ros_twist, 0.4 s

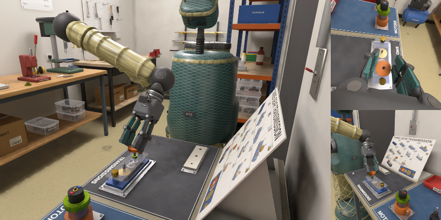R 652 -57 104, 63 -17 -75, -26 -97 0, 43. Camera 1208 270 429, -88 -35 -32, -37 93 1

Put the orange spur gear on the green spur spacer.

twist: {linear: {x: 0.000, y: 0.000, z: -0.040}, angular: {x: 0.00, y: 0.00, z: 0.00}}
gripper: {position: 0.037}
